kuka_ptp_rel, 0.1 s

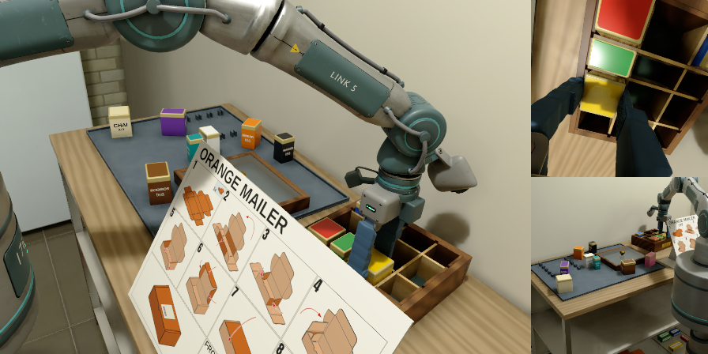R joints 19 70 51 0 59 56, 730 -241 76, 0 0 -100, 96 26 0, 53. Torso joints 258. Base. Camera 295 -666 565, 38 77 -51, 91 -42 4

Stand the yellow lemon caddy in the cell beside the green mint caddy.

PTP_REL {A1 0.00, A2 0.05, A3 -0.10, A4 0.00, A5 0.10, A6 -0.01}
GRIP(67.8)
